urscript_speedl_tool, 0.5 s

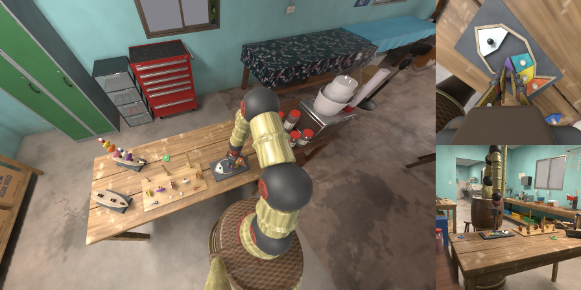R 105 964 461, 0 100 0, 38 0 93, 11. Base. Camera 1025, 0 83 55, 100 0 0

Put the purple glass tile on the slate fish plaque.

speedl(in_tool([-0.001, 0.004, 0.015, 0.00, 0.00, 0.03]), a=5)
rq_move(254)
set_base([0.000, 0.000, 0.000])
